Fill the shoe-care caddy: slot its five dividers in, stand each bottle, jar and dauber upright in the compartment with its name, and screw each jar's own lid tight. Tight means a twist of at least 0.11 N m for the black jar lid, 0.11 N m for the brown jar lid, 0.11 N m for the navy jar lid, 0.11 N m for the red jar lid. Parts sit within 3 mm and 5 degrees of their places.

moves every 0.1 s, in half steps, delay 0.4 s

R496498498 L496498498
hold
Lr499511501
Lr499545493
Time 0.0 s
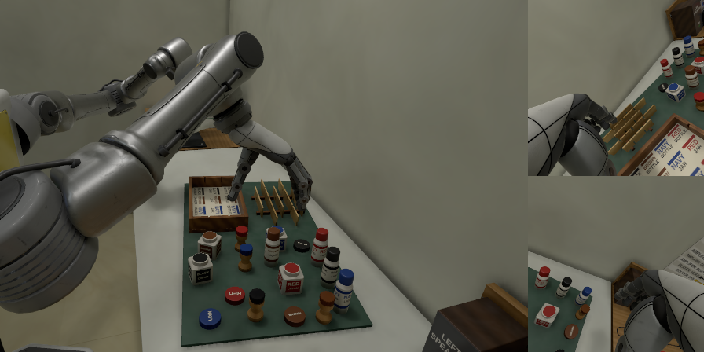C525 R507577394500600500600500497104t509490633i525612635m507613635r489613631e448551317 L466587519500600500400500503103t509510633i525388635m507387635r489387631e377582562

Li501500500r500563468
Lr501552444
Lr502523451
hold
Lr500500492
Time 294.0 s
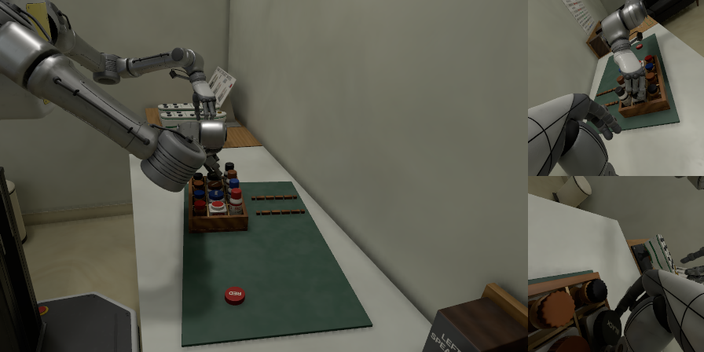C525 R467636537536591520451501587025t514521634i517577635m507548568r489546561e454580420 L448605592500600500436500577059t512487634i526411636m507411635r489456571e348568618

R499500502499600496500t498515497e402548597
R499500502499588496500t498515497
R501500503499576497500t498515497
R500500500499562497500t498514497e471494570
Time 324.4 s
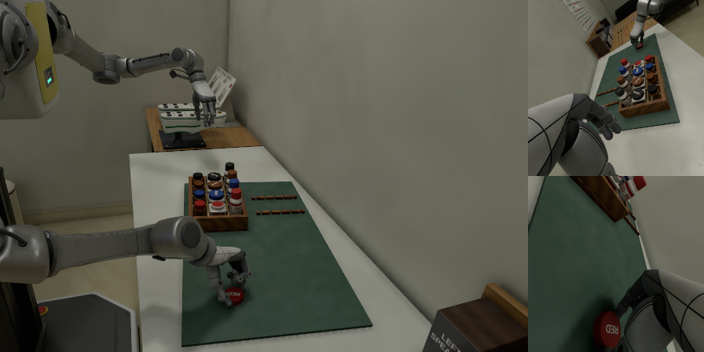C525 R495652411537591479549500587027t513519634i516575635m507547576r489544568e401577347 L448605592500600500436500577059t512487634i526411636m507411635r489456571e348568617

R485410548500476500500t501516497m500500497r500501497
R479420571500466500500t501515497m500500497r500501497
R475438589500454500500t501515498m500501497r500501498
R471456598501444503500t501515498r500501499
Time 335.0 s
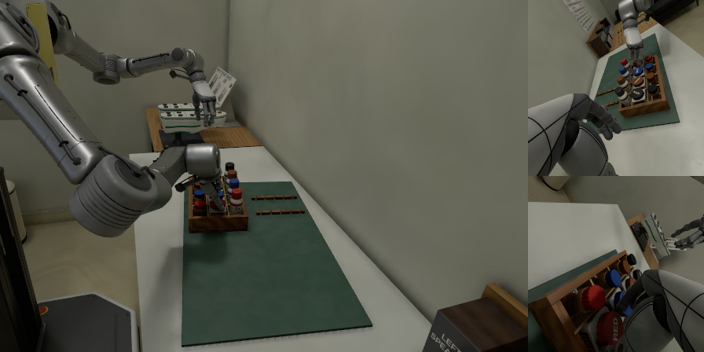C525 R475636488540591509478500598025t514521634i517578635m507547574r489544566e438580376 L448605592500600500436500577059t512487634i526411636m507411635r489456571e348568618

R502498505499580497500t501515498m500501498r500501498
R501498503499568497500t501515498m500501498
R500498500497546497500t501514498m500501499r500501499
Rt501515497m500501499r499501499
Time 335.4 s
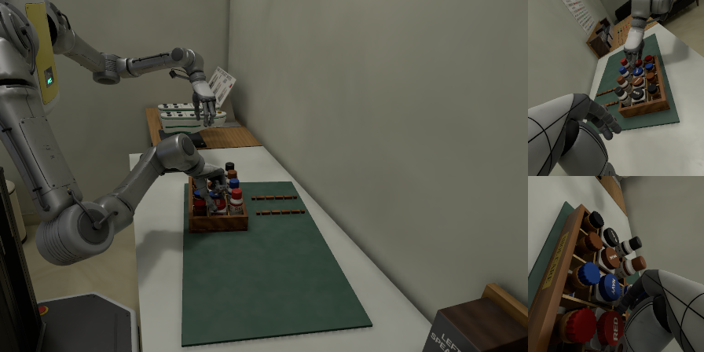C525 R476637488536591481548500588025t514522634i516578635m507547570r489545562e416606396 L448605593500600500436500577059t512487634i526411636m507411635r489456571e348568618

Rt501515497
Rt501515497
Rt501513498i502488498
Rt500506499i501494499
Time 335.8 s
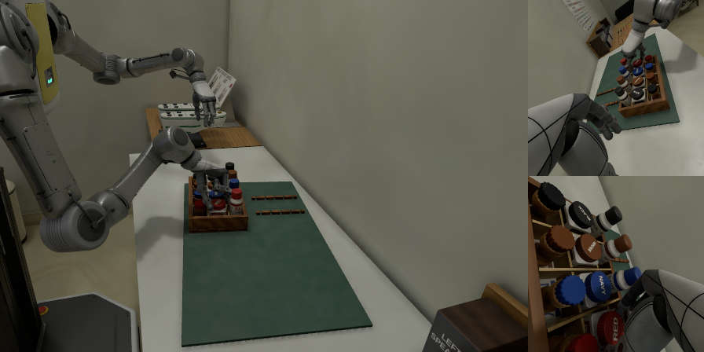C525 R476637488528591469574500567026t514521634i516578635m507548568r489546560e409611409 L448606593500600500436500577059t512487634i526411636m507411635r489456571e348568617

R501496498t500499500i499500500
Ri499500500
Ri500501500
Rt500500499
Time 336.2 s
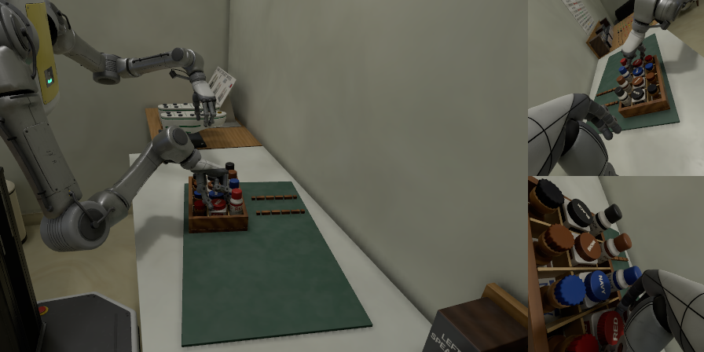C525 R476637488528591469574500567026t514522634i516579635m507549568r488546560e409611409 L448605592500600500436500577059t512487634i526411636m507411635r489456571e348568617

Rt500499500i500502500
R498496499t499496500i500504500
R498494499
R497490497500484500500m500499504r500499504
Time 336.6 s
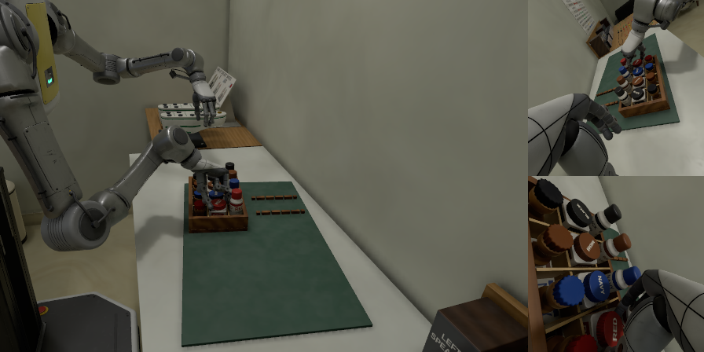C525 R476636488528591469574500567029t513519634i516580635m507549568r488546560e409611409 L448606593500600500436500577059t512487634i526411636m507411635r489456571e348568618

R496484494500462500500t500499500i500501500m500498508r501497507
R496486492500440500500t500501500i500501500m500498508r501497507
R496492492502426501500t500501500m500500507r500499506e557446399
R497496490502412501500r500500504
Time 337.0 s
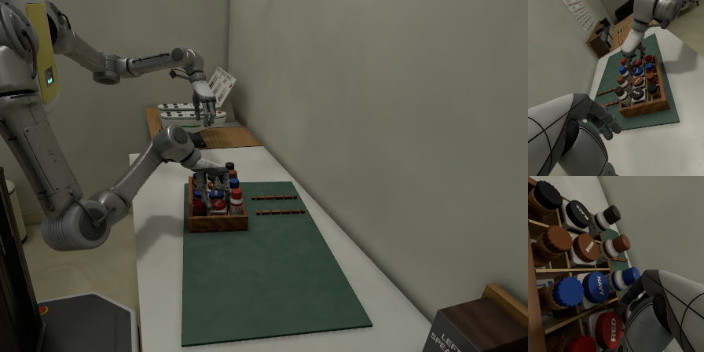C525 R476635488529591470571500570034t513516634i516584635m507548569r488546561e410611408 L448606593500600500436500577059t512487634i526411636m507411635r489456571e348568618

R496498488502400501500m500501503r500500503
R496498488501394503500
R498498489501392503500
R502496488502400505500
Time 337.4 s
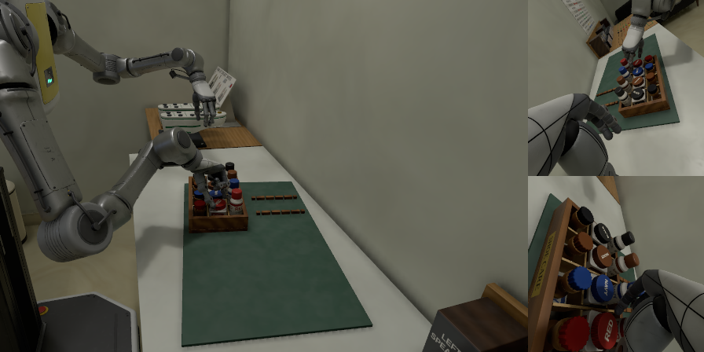C525 R475634488541590487529501596033t513516634i516585635m507547578r489543570e420601389 L448605592500600500436500577059t512487634i526411636m507411635r489456571e348568617

R505496485502412505500e620336503
R507494487501424504500e596370530
R505494491501434504500e566416541
R501492496501456503500e538458535
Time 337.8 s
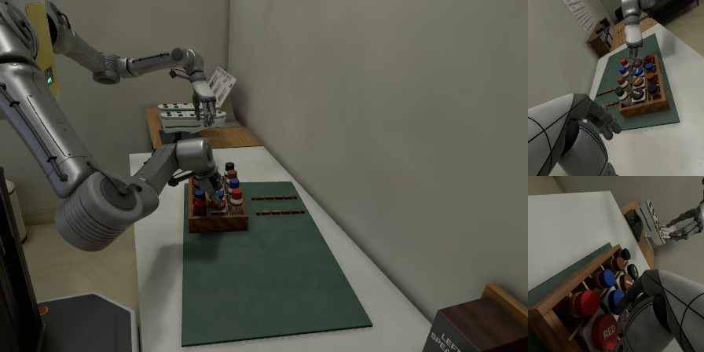C525 R475634488540590517456502590034t513516634i516585635m507547580r489543571e445571375 L448605592500600500436500577059t512487634i526411636m507411635r489456571e348568617

R498494499501478503500
hold
hold
R498506499i500499500
